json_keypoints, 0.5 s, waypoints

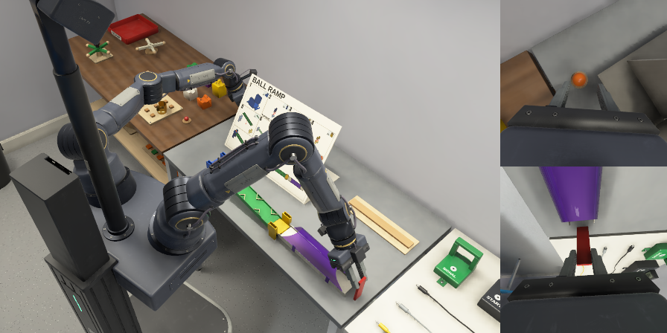R 278 -619 884, -11 -54 -84, 98 -20 0, 27. L 752 109 856, 29 -33 -90, -74 -67 0, 52. Base. Camera -453 -795 2015, 57 43 -70, 60 -80 -1
{"right": {"points": [291.4, -554.7, 984.0, 254.6, -614.2, 883.7, 300.6, -623.8, 883.5]}, "left": {"points": [717.0, 148.5, 964.2, 725.4, 84.9, 856.5, 779.1, 133.3, 856.4]}, "base": [0.0, 0.0, 0.000]}

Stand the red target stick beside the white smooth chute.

{"right": {"points": [289.9, -555.5, 982.7, 267.8, -617.0, 881.6, 287.4, -620.9, 881.6]}, "left": {"points": [723.2, 152.3, 943.6, 741.1, 80.7, 842.4, 793.8, 130.1, 842.5]}, "base": [-0.1, -0.1, 0.000]}
